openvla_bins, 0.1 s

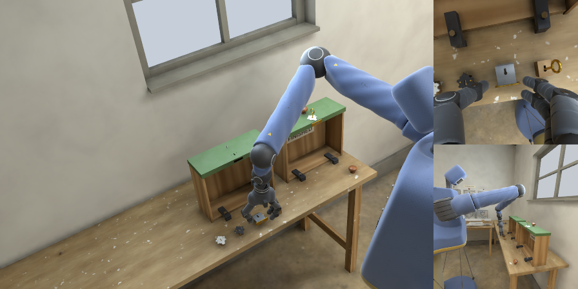R 183 299 1668, 6 72 69, 96 -24 17, 66, tips 0 -45 176, 15 43 178, -15 43 178. Base. Camera 1268, -15 -81 -57

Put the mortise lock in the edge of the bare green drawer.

129 132 132 128 128 128 111 128 128 128 128 128 128 128 128 128 128 128 128
